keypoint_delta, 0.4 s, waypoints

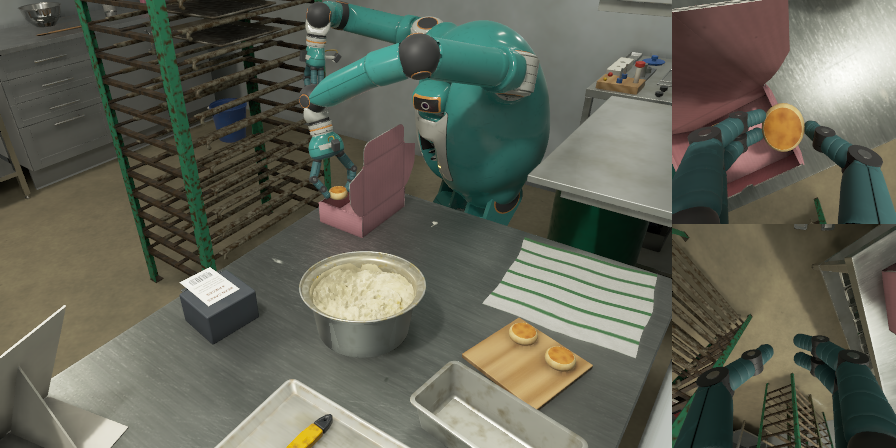R -100 551 1656, -16 98 -6, 39 0 -92, 22, tips 0 -20 145, 12 18 146, -12 18 146. L -23 666 1242, 22 93 -31, -92 9 -38, 42, tips 0 30 145, 12 -27 146, -12 -30 146. Base. Camera 790, -2 53 85, 100 4 0

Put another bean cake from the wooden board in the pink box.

R500500500500499500500499500t500500499i500500500m500500500 L562517529525497504495498499t500495499i500502500m500504499
